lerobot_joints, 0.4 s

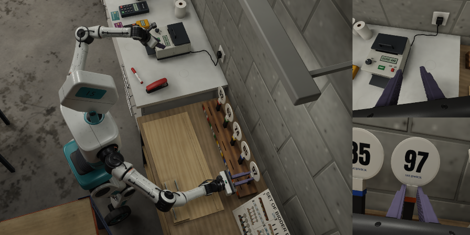R joints 79 68 -114 70 -57 -37 -20, 679 -601 149, 97 -24 0, -24 -97 0, 25. L joints 129 46 -107 89 88 -77 -131, 618 291 360, 61 8 -79, 13 -99 0, 44. Torso joints 346. Base. Camera -90 -935 2058, 28 39 -88, 86 -51 4
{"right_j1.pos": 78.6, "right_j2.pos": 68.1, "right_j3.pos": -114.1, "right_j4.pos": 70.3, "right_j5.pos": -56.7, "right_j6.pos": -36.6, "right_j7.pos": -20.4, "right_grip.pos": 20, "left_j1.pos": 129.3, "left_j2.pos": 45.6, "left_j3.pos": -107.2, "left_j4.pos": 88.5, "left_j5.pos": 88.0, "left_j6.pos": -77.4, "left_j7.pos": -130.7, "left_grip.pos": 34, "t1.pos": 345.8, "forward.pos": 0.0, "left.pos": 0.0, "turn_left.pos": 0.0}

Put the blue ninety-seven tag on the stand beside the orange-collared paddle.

{"right_j1.pos": 78.5, "right_j2.pos": 68.4, "right_j3.pos": -114.1, "right_j4.pos": 71.0, "right_j5.pos": -56.6, "right_j6.pos": -36.9, "right_j7.pos": -20.7, "right_grip.pos": 33, "left_j1.pos": 129.3, "left_j2.pos": 45.7, "left_j3.pos": -107.2, "left_j4.pos": 88.6, "left_j5.pos": 88.0, "left_j6.pos": -77.4, "left_j7.pos": -130.7, "left_grip.pos": 34, "t1.pos": 345.8, "forward.pos": 0.0, "left.pos": 0.0, "turn_left.pos": 0.0}
